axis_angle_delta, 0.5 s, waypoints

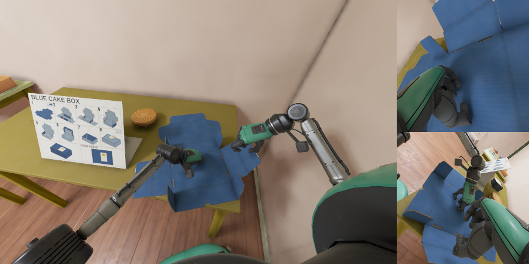R 372 -300 151, 11 4 -99, 30 95 7, 18, tips 16 22 107, 17 67 108, 7 44 74, -10 41 64, -21 39 59. L 446 -127 -4, 0 0 -100, -37 93 0, 19, tips 15 -22 105, 17 -70 105, 6 -44 73, -10 -41 65, -21 -39 59. Base. Head -18 42. Camera 104 -25 592, 67 -23 -71, -31 -95 2

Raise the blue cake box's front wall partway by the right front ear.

right position: -8.0 3.1 -5.1; rotation: -0.29 -0.78 -0.55 10.2; gripper: 1.4; thumb: 0.1 0.4 0.0; index: 0.0 0.0 0.0; middle: 0.0 0.0 0.0; ring: 0.0 0.0 0.2; little: 0.0 0.0 0.0
left position: -0.1 0.2 -1.0; rotation: 0.58 0.80 0.14 0.3; gripper: 2.1; thumb: 0.2 0.0 0.1; index: 0.0 -0.2 0.2; middle: 0.0 0.0 0.0; ring: 0.0 0.0 -0.1; little: 0.0 0.0 0.0
base: 0.0 0.0 0.0
